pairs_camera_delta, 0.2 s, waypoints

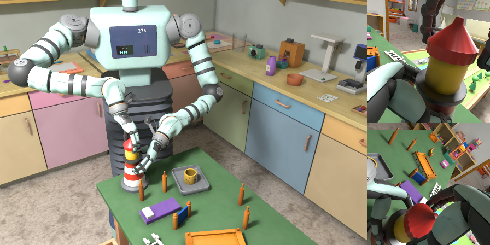R -181 77 1063, -2 87 50, 56 42 -71, 63, tips 12 0 104, 17 76 105, 3 76 105. L -177 151 1107, -80 59 11, -23 -48 85, 56, tips 14 -3 105, 18 -70 105, 3 -72 105. Base. Camera 1512, 1 -87 -49

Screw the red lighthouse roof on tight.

R: position x=+0 y=+0 z=+0 rotation rx=+0.8 ry=-23.5 rz=-13.4 grip=-1 thumb thumb_x=+0 thumb_y=+1 thumb_z=+0 index index_x=+0 index_y=+1 index_z=+0 middle middle_x=+0 middle_y=+1 middle_z=+0 | L: position x=+1 y=+1 z=-1 rotation rx=+0.1 ry=-0.1 rz=+0.0 grip=-14 thumb thumb_x=-1 thumb_y=-19 thumb_z=-2 index index_x=-1 index_y=+9 index_z=+0 middle middle_x=+0 middle_y=+6 middle_z=+0 | base forward=+0 left=+0 turn_left=+0.0
